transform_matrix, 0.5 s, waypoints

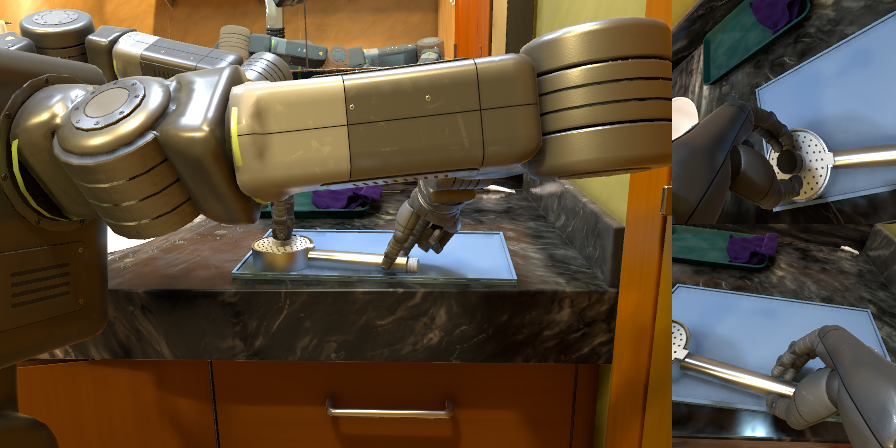R 491 -279 29, -2 50 -87, 100 4 0, 19, tips 16 27 124, 24 60 125, 7 62 125, -10 43 56, -22 42 51. L 475 -112 63, -14 -8 -99, -88 -45 16, 35, tips 15 -22 124, 24 -71 125, 6 -72 126, -10 -40 66, -22 -39 59. Base. Camera -316 -556 322, 88 40 -27, 40 -92 -4
right matrix: -0.035 0.999 -0.020 0.491 0.867 0.041 0.497 -0.279 0.497 0.000 -0.868 0.029; gripper: 0.019; thumb: 0.016 0.027 0.124; index: 0.024 0.060 0.125; middle: 0.007 0.062 0.125; ring: -0.010 0.043 0.056; little: -0.022 0.042 0.051
left matrix: 0.460 -0.877 -0.135 0.475 -0.888 -0.454 -0.078 -0.112 0.007 0.156 -0.988 0.063; gripper: 0.035; thumb: 0.015 -0.022 0.124; index: 0.024 -0.071 0.125; middle: 0.006 -0.072 0.126; ring: -0.010 -0.040 0.066; little: -0.022 -0.039 0.059
base: 0.000 0.000 0.000

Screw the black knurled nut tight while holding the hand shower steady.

right matrix: -0.024 1.000 -0.020 0.491 0.874 0.031 0.485 -0.280 0.485 -0.006 -0.874 0.029; gripper: 0.004; thumb: 0.019 0.043 0.120; index: 0.023 0.057 0.124; middle: 0.006 0.051 0.121; little: -0.021 0.042 0.051
left matrix: 0.980 -0.197 -0.029 0.474 -0.199 -0.968 -0.152 -0.112 0.002 0.155 -0.988 0.062; index: 0.024 -0.072 0.125
